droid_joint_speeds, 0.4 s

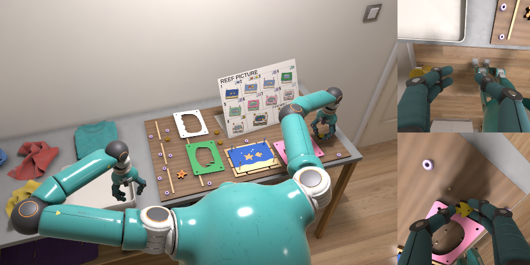R joints 98 31 122 61 82 77 -109, 476 -593 64, -1 -2 -100, -78 -62 2, 21, tips 0 -22 146, 12 15 147, -12 17 147. L joints 83 102 -62 138 -75 84 -33, 306 307 185, 0 0 -100, 0 -100 0, 38, tips 0 28 145, 12 -27 147, -12 -27 147. Torso joints 469. Base. Camera -428 209 1174, 69 -16 -71, -26 -97 -4

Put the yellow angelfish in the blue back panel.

[0.31, -0.67, -0.01, 0.83, 0.13, -0.04, 1.56, 0.95, 0.000, -0.003, 0.001, 0.000, 0.004, -0.001, 0.000, 0.004, 0.001, 0.00, 0.00, 0.00, 0.00, 0.00, 0.00, 0.00, 0.69, 0.000, 0.000, 0.000, 0.000, 0.000, 0.000, 0.000, 0.000, 0.000, 0.001, 0.000, 0.000, 0.000]
